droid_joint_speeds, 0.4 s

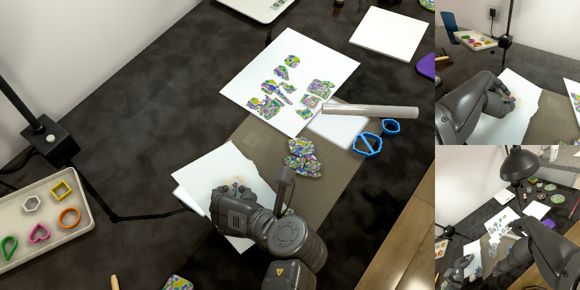R joints 77 43 -56 124 -123 80 -60, 480 -56 314, 16 76 -63, 88 -40 -25, 96, tips 15 -12 123, 21 106 124, 4 106 125, -13 107 122, -28 104 102. L joints 33 50 -53 103 -2 -62 138, 559 296 16, 62 -34 -71, -48 -88 0, 9, tips 15 -30 124, 15 -64 126, 6 -44 74, -10 -41 65, -21 -39 59. Torso joints 263. Camera 253 416 713, 51 -17 -85, -43 -90 -8

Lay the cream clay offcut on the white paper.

[0.00, 0.00, 0.00, 0.00, 0.00, 0.00, 0.00, 0.00, 0.000, 0.000, 0.000, 0.000, 0.000, 0.000, 0.000, 0.000, 0.000, 0.000, 0.000, 0.000, 0.000, 0.000, 0.000, 0.00, 0.01, 0.01, 0.02, 0.01, -0.01, -0.01, 0.83, 0.000, 0.009, 0.000, 0.001, -0.005, -0.002, 0.000, 0.000, 0.000, 0.000, 0.003, 0.002, 0.000, 0.000, 0.000, 0.000]
